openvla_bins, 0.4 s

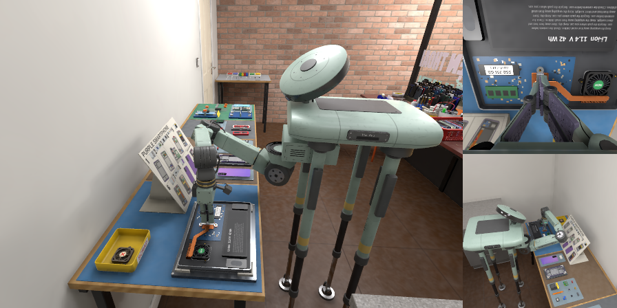R -83 229 888, 0 90 44, -7 44 -89, 0. Base. Camera 651, 0 -89 -45

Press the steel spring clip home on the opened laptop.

128 136 132 128 128 128 1 128 128 128
